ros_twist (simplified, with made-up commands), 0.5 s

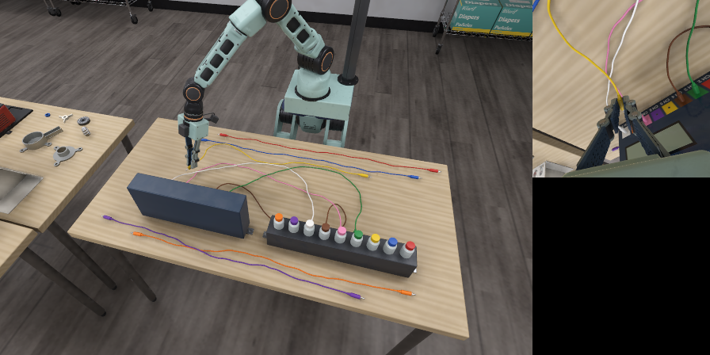R 467 -371 99, 26 -13 -96, 42 91 0, 11. Base. Camera 1171 133 936, -63 -19 -75, -26 96 -3

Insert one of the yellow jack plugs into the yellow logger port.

twist: {linear: {x: 0.140, y: 0.125, z: -0.045}, angular: {x: -0.01, y: 0.01, z: 0.68}}
gripper: {position: 0.000}
cmd_vel: {linear: {x: 0.000, y: 0.000}, angular: {z: 0.000}}
